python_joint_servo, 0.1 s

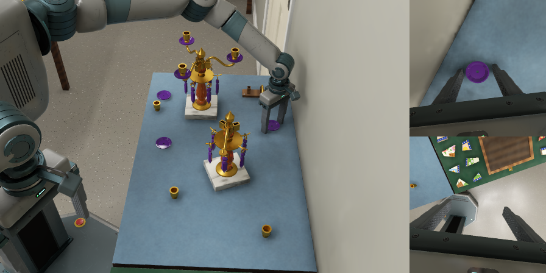R joints 109 47 -87 122 -70 97 -103, 478 -211 1180, 0 0 -100, 0 -100 0, 128. L joints 71 64 -107 60 101 -56 -27, 554 674 763, 0 -1 -100, -36 -93 0, 72. Torso joints 766. Base. Camera 893 -414 1821, -35 61 -71, 87 50 0
right.servo_j([1.911, 0.816, -1.527, 2.134, -1.218, 1.689, -1.797])
right.gripper.move(0.128)
left.servo_j([1.246, 1.122, -1.871, 1.049, 1.766, -0.981, -0.478])
left.gripper.move(0.072)
torso.move(0.766)
base.move(0.000, 0.000, 0.000)

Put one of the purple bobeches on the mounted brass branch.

left.servo_j([1.248, 1.118, -1.875, 1.047, 1.759, -0.984, -0.472])
left.gripper.move(0.048)
